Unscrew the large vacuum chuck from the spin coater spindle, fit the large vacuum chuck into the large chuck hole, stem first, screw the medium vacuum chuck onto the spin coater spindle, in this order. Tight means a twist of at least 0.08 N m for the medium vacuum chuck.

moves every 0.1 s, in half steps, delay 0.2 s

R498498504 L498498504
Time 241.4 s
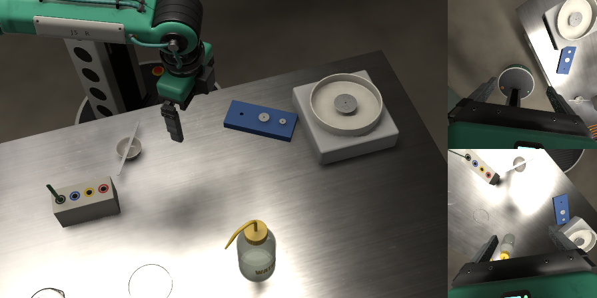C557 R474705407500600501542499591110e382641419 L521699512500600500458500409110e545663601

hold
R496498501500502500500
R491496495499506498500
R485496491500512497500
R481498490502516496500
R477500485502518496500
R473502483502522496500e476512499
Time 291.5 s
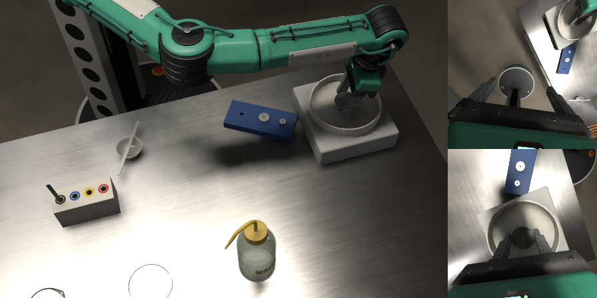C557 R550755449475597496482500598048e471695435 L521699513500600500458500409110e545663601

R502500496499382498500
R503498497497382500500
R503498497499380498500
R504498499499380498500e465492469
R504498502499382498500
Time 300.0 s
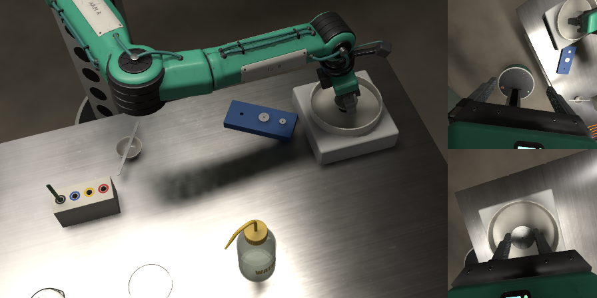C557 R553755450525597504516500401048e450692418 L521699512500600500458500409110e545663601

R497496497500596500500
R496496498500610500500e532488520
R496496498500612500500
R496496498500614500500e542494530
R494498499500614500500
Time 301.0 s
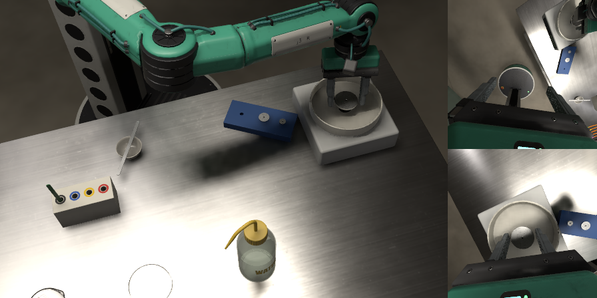C557 R551754448498597475400500509056e464689428 L521699513500600500458500409110e545663601

R495496507500614500500e528508529
R494496505500612500500e523512522
R494498505500612500500e518516516
R498498507500612500500e509518511
R498498507500614500500
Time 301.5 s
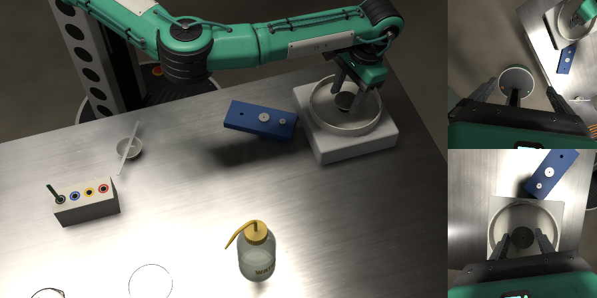C557 R550754449477597490460500592056e471693435 L521699513500600500458500409110e545663601

R499498506500614500500
R499500506500614500500e483512485
R501498504502614499500
R501496504502606499500
R499498506500566500500
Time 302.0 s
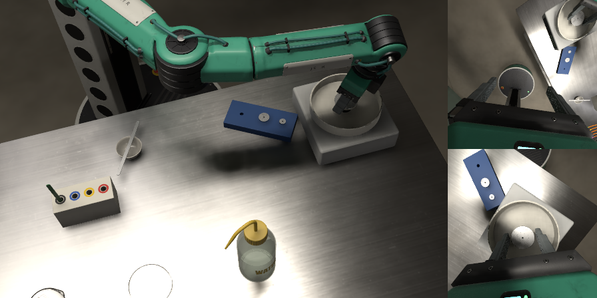C557 R551754450479597516561500579056e469697433 L521699513500600500458500409110e545663601

R500498503500522500500
hold
hold
R497498503500490500460
R496496501500474500460
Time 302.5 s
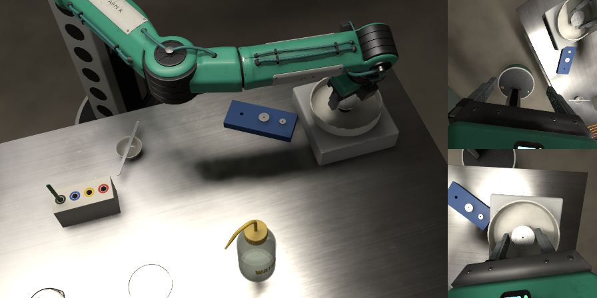C557 R551754450487597523587500549056e464698429 L521699513500600500458500409110e545663601

R494498499500440500460e530492524
R494498499500408500490
R494498499497394500490
R496498498497392500490e527486527
R495498497498390501500
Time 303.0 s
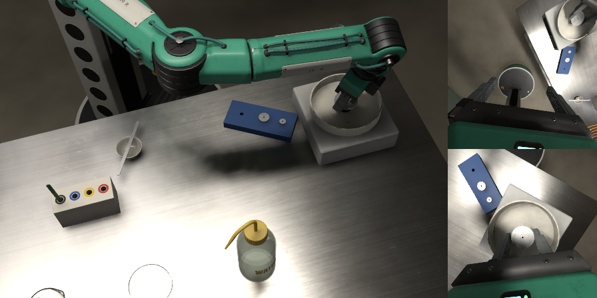C557 R551754450478597513551500586048e468697432 L521699513500600500458500409110e545663601

R496496495498390501500
R497496497498392501500
R497496497497392500500e497484497
R500496497497390500500
R500496497497390500500
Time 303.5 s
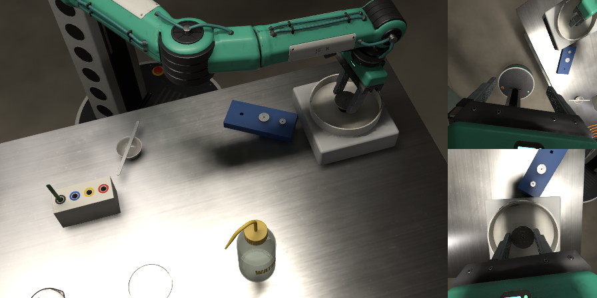C557 R550754449477597488453499588048e471694435 L521699513500600500458500409110e545663601

R502496499499392498500e478492479
R502496499499392498500
R503496500499392498500e471492474
R504496502499392498500
R503496503499390498500
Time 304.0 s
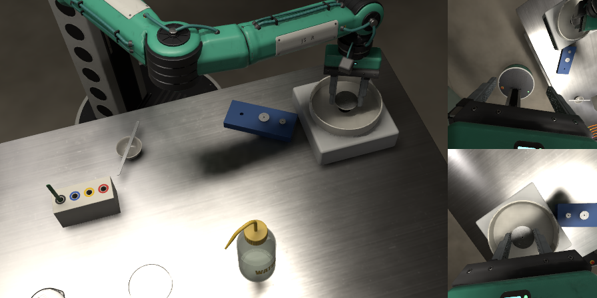C557 R552754448498597474400499505048e466690430 L521699513500600500458500409110e545663601

R503496503499390498500e462500472 Le500504497
R502496506500392500500
R502496506500392500500
R501498507500390500500e471508483
R501496507502398499500
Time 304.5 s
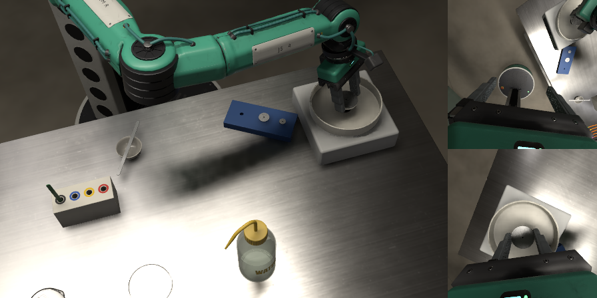C557 R553754449521597485444499417048e456690422 L521699513500600500458500409110e545663601

R499492506502436499500
R498490504
hold
hold
hold
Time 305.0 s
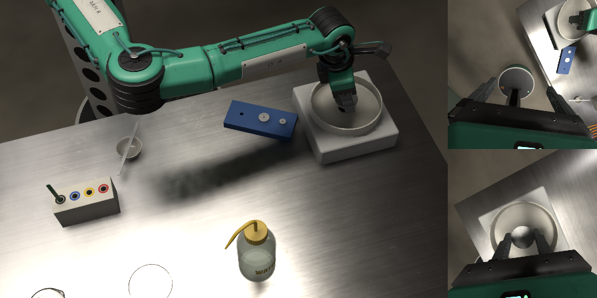C557 R553753449526597501500501400048e450691418 L521699512500600500458500409110e545663601

R491478502
R478462505499504498500
R448462512499508498500
R419476517500510500500e447486473
R394488519501514502500e431488469
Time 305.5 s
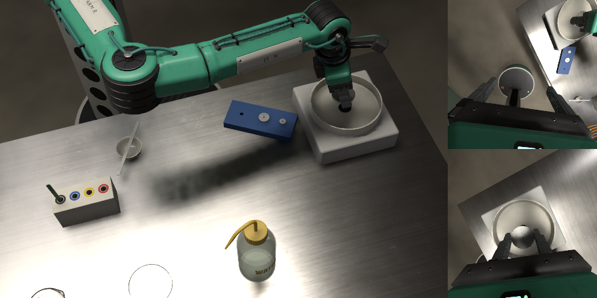C557 R550748450527596499498500400048e448689417 L521699512500600500458500409110e545663601

R381498522500516503500e424492469
R375510524500516503500
R378516524501518502500
R382532523501518502500
R387546522501516502500
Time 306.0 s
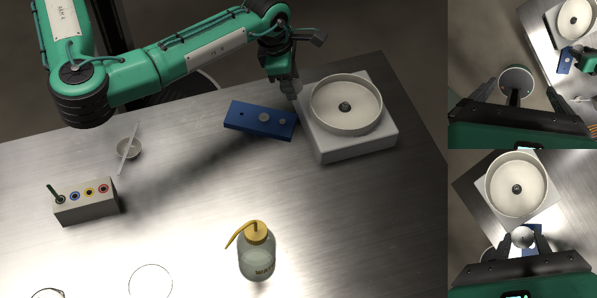C557 R520747454526596496484500401048e429687408 L521699512500600500458500409110e545663601

R394550522501514502500e436520490
R407546519501512502500e445514493
R435544515498508501500
R461538509498506501500
R482522507
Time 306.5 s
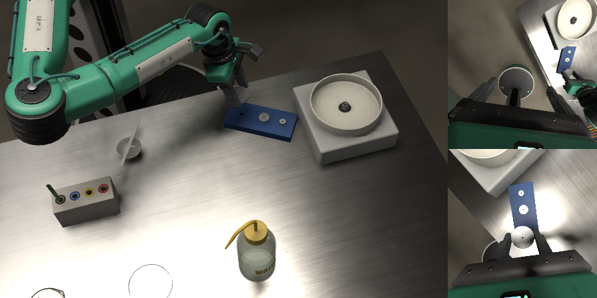C557 R492759459525597493471500404048e409692404 L521699512500600500458500409110e545663601

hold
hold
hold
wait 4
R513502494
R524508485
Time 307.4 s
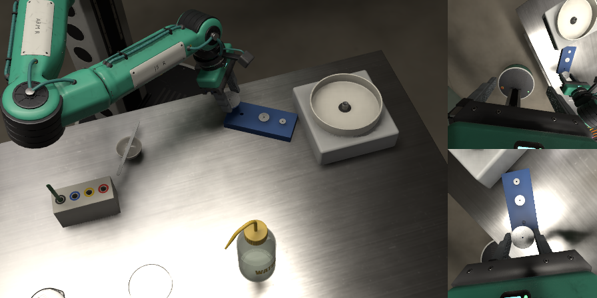C557 R489763459524597492469500405048e406694404 L521699512500600500458500409110e545663601

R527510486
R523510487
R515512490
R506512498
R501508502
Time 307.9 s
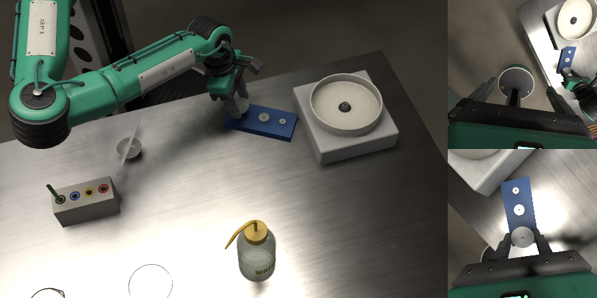C557 R495766456524597492469500405048e409695404 L521699512500600500458500409110e545663601

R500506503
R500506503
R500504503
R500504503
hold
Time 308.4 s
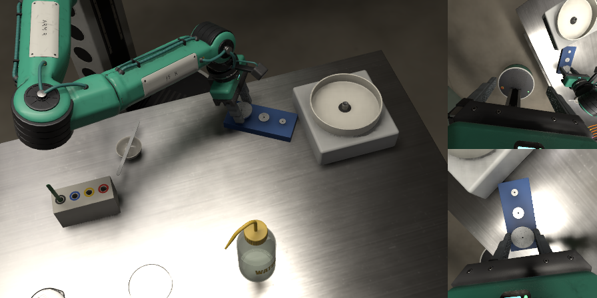C557 R496768455525597492469500405048e410696404 L521699512500600500458500409110e545663601

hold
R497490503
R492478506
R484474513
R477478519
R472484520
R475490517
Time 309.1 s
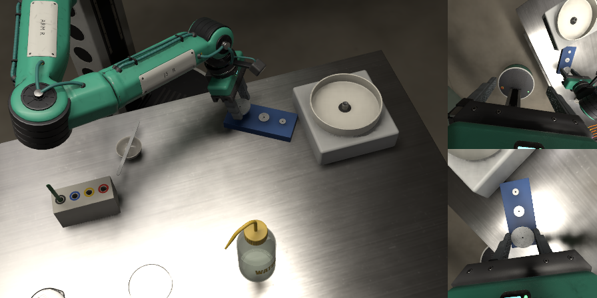C557 R494765456525597492469500405048e408695404 L521699512500600500458500409110e545663601

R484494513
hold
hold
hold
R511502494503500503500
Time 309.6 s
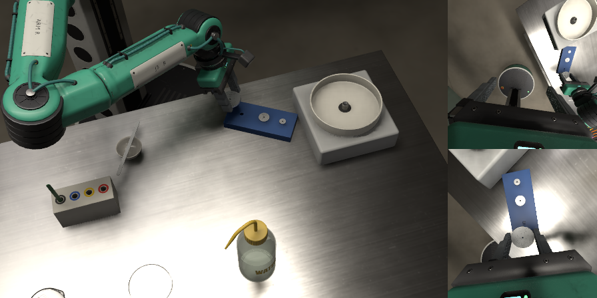C557 R489763460525597492469500405048e406695404 L521699512500600500458500409110e545663601

R523508487502500506500
R529512484503500510500
R526512487503500513500e535494502
R514512491504500512500
R504512499502500509500 L498498504
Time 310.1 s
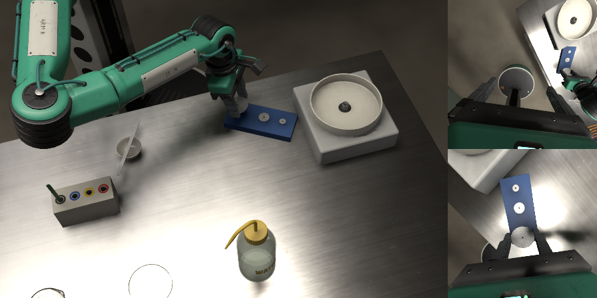C557 R494765457518598494469500405048e410695404 L521699512500600500458500409110e545663601

R500508500
R498506501
R500506503
R500506503
hold
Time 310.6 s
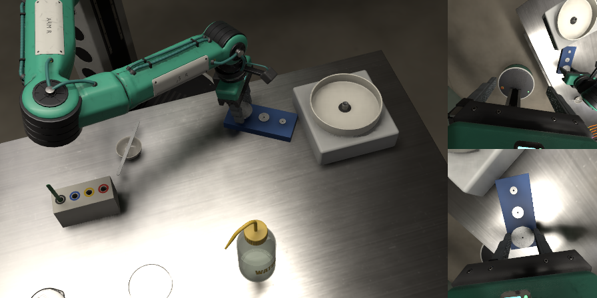C557 R495768455513599495469500405048e414695405 L521699512500600500458500409110e545663601

hold
hold
hold
R500500503
R500504503
R500506503
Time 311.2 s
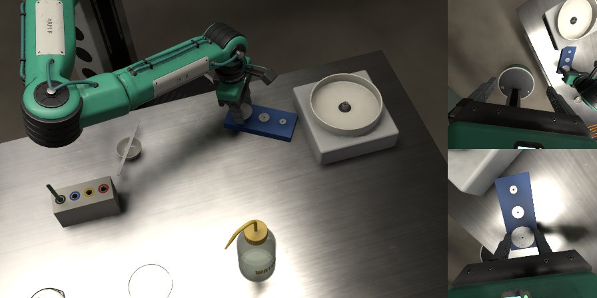C557 R495769455513599495469500405048e414695405 L521699512500600500458500409110e545663601

R500504503
hold
hold
R500500503500500500510
hold
hold
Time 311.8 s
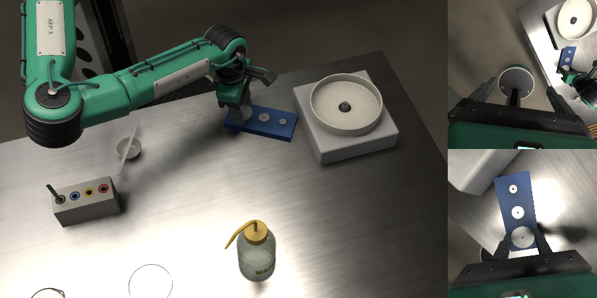C557 R495771456513599495469500405048e414696405 L521699512500600500458500409110e545663601

hold
R503492500
R509482498500500497500
R519478495498500494500
R535486489495500491500
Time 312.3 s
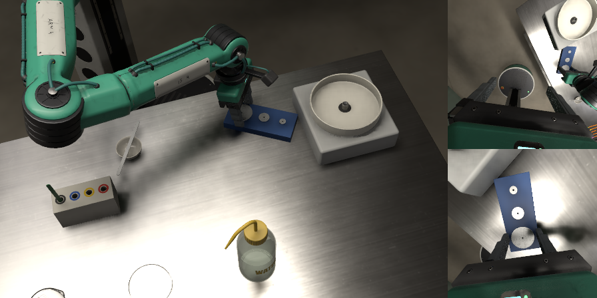C557 R496770455513599496469500405058e414696405 L521699512500600500458500409110e545663601

R546494486497500490500
R547498488497500490500
R536502491497500490500
R520510496497500493500
R506512498498500494500
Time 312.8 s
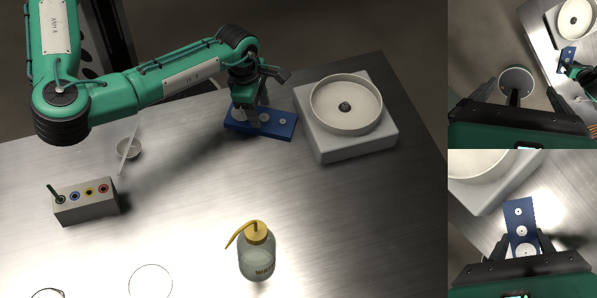C557 R507768452522597493469500405058e418695405 L521699512500600500458500409110e545663601

R501506502
hold
hold
hold
R498498501500500500460
R498498501500500500460
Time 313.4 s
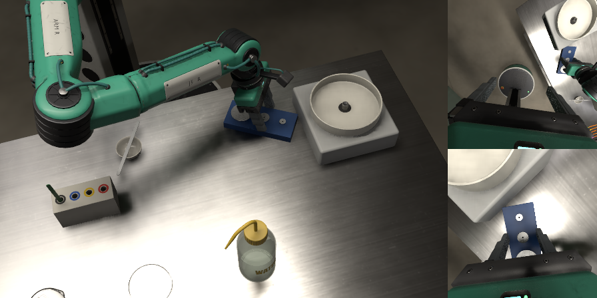C557 R508770451525597492469500405058e418697406 L521699512500600500458500409110e545663601

R498498501500500500460
R498498504498500501471
hold
R500498503500500500500
R498494501
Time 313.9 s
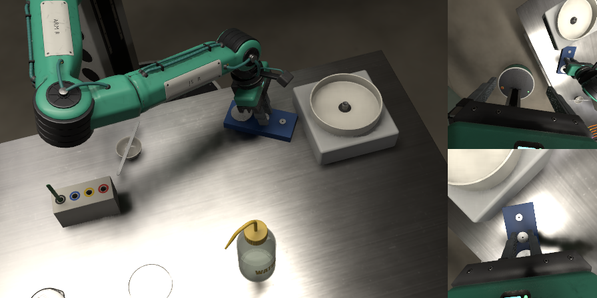C557 R508770451524597492469500405023e418697406 L521699512500600500458500409110e545663601

R498488501
R500476503
R500466503
R500470503e503486500
R500484503e502486499
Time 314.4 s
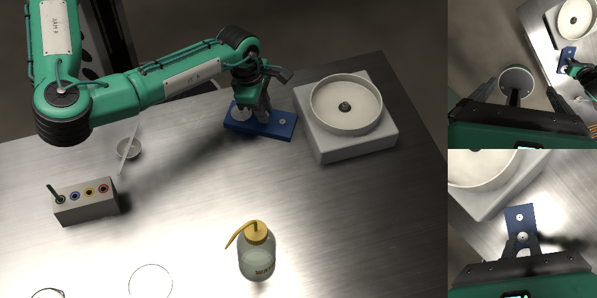C557 R508768451524597492469500405023e418696406 L521699512500600500458500409110e545663601

Re506494501
hold
R498498501
R501484502500498500500
R510462502500494500500
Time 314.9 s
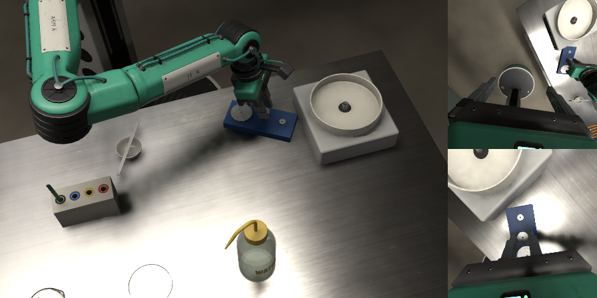C557 R508764451525597492469500405023e418694406 L521699512500600500458500409110e545664601

R527438501500488500500
R550420501500480500500
R577426499500474500500
R604450498499472498500
R616476496499472498500e591490529
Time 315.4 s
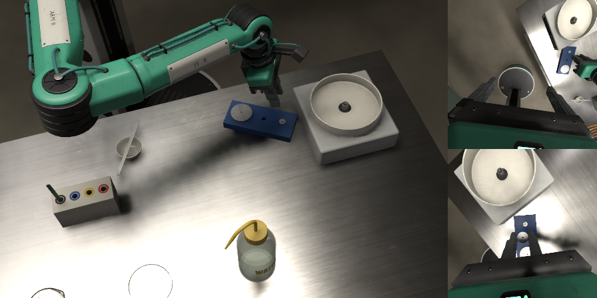C557 R517750451525597495481500402023e421689406 L521699512500600500458500409110e545664601

R614494498499474498500
R594506498499478498500
R568518499499484498500
R541518500499492498500
R516510500
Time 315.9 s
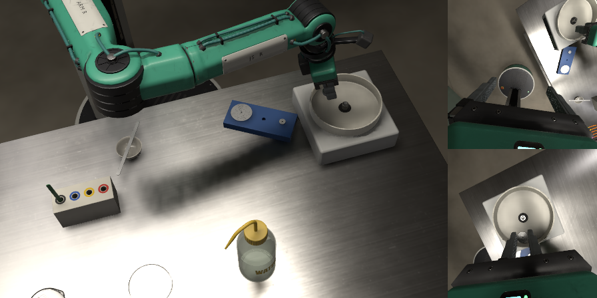C557 R545747450525597502504500400023e442688414 L521699512500600500458500409110e545663601

hold
R497498503
hold
hold
R508504501
R517508499
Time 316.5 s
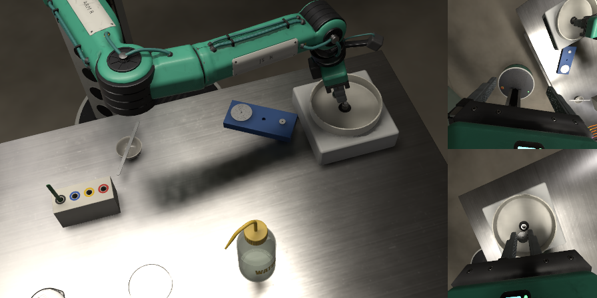C557 R548749450526597502506500400023e447689416 L521699513500600500458500409110e545663601

R519508498
R516508497
R510510500
R504508502
R498506501
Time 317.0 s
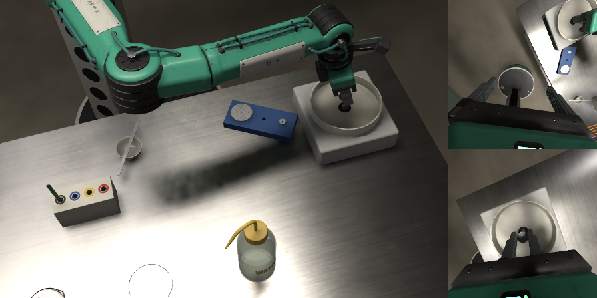C557 R553751449525597502506500400023e450691418 L521699513500600500458500409110e545663601

R498504501
R498504501
R498504501500508500500
R497506500500548500500e515490509
R497506497500592500500
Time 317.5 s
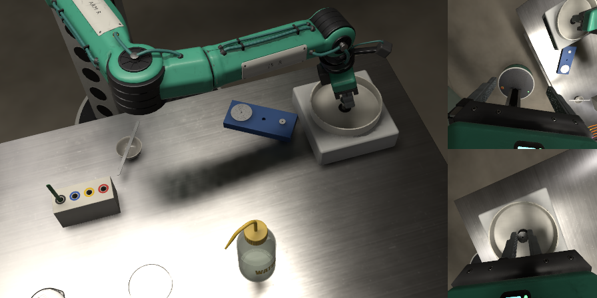C557 R553753449526597502506500400023e450692418 L521699513500600500458500409110e545663601

R496506498501614502500
R496506498503618500500
R494506499502618499500e542498530
R494506499502618499500
R493506501502618499500
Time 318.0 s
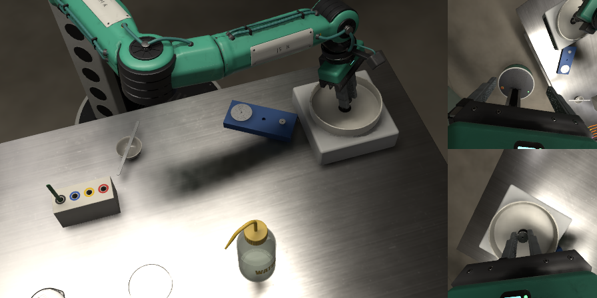C557 R553753448519597483434500425023e456689422 L521699513500600500458500409110e545663601

R491506502502618499500e545510536
R493506503502618499500e542512536
R494506505502618499500e539516535 Le500502500
R494506505502618499500e535520531
R495506507502618499500e526522525
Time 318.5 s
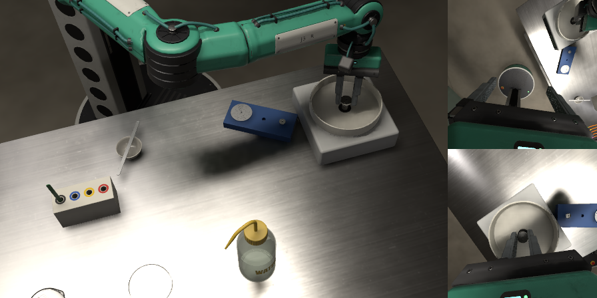C557 R551753448493597475403500525023e467689431 L521699513500600500458500409110e545663601

R495506507500618500500e519520520
R496506508500618500500e511520514
R499506508502618499500e504522505
R499506508502620499500
R501506507500620500500e484516487
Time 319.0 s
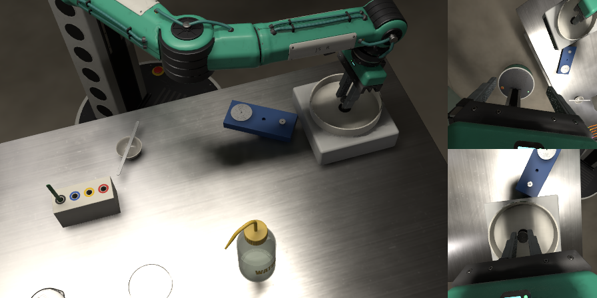C557 R550753449474597494479500598023e472693436 L521699513500600500458500409110e545663601

R502506506500618500500
R502506506502618499500
R504506505502618499500e459514466
R505506503500618500500
R505506503500618500500
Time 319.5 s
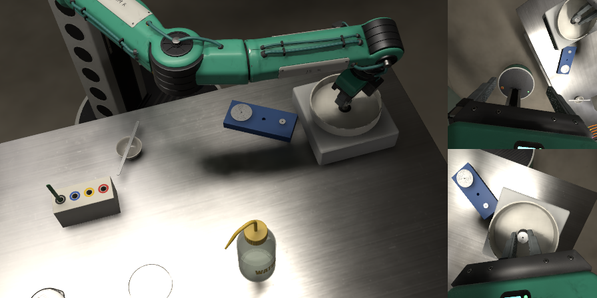C557 R551753451484597520578500563023e466697430 L521699513500600500458500409110e545663601

R506506501500620500500e456502468
R504506499500620500500
R504506499500618500500
R503506497502610499500
R502506499502570499500
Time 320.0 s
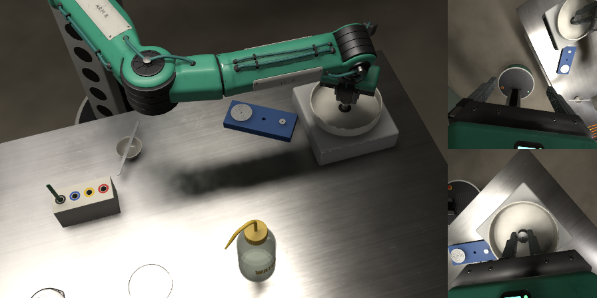C557 R552753451510597523591500459023e454697421 L521699513500600500458500409110e545663601

hold
hold
hold
R498502501
R498498501e501494502
hold
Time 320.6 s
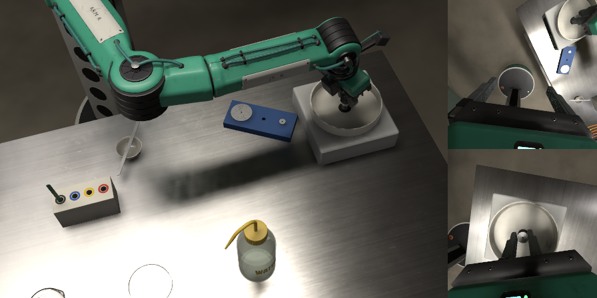C557 R553753450521597515558500419023e451697418 L521699513500600500458500409110e545663601

hold
hold
R498494501
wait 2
R498492501500492500510
R497494503500474500509
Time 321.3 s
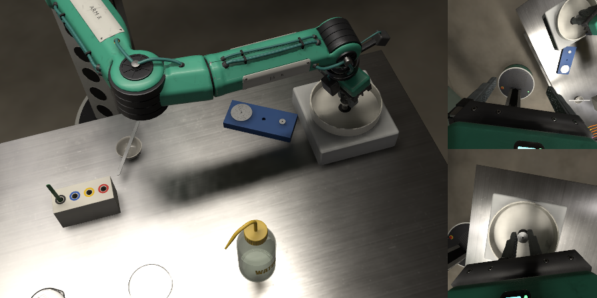C557 R553753450521597515558500419023e450696418 L521699513500600500458500409110e545663601

R495496504498438501500
R495502507498404501500
R495502507500388500500e540508527
R494502505500384500500e551502534
R493498503498384501500e553502540
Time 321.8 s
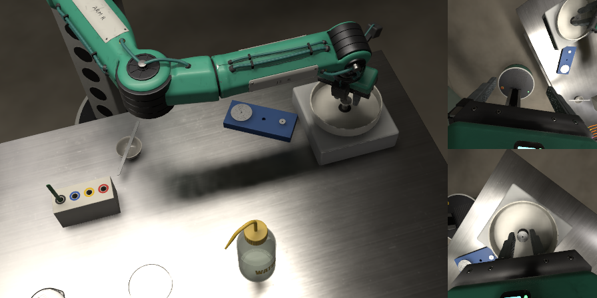C557 R552753451510597524592500461032e453697420 L521699512500600500458500409110e545663601

R491500505498384501500e552504542
R493500501500384500500e554496544
R494500499500384500500
R494500499499384498500
R493502498497384500500e534492532
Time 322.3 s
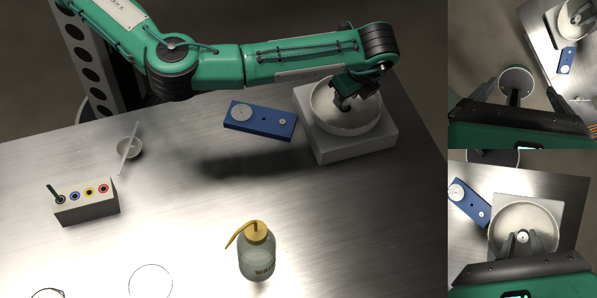C557 R551753450483596521577500563032e465697429 L521699513500600500458500409110e545663601

R496500495497384500500
R498498494498384501500
R499500496498384501500e512484511
R500500497500384500500
R502498496500384500500
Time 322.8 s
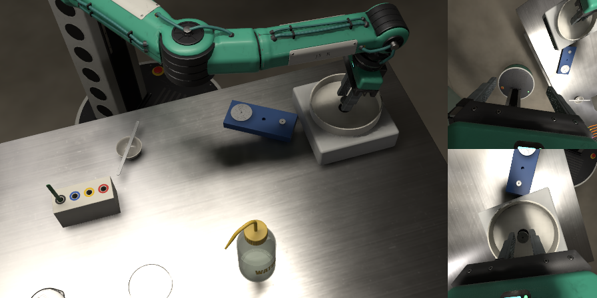C557 R550754449474597495479500598032e472695436 L521699513500600500458500409110e545663601

R500500497499384498500e483490483
R502500499499384498500
R504496499500384500500
R506496501498384501500e473492476
R504498502500386500500
